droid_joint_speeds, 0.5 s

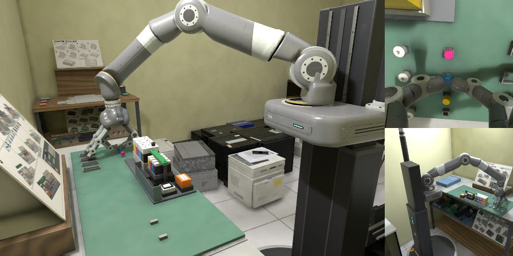R joints 33 59 -5 67 -14 64 -63, 615 -404 28, -3 -1 -100, 99 14 -3, 6, tips 0 -18 158, 30 120 161, 0 12 160, -30 120 161. Torso joints 777. Camera 650 628 394, -31 -91 -28, -94 33 -3

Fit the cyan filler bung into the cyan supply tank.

[-0.04, -0.24, -0.01, 0.17, -0.03, 0.09, -0.01, 1.00, 0.000, 0.002, -0.001, 0.000, -0.024, 0.016, 0.000, -0.002, -0.001, 0.000, -0.024, 0.016, 0.000]
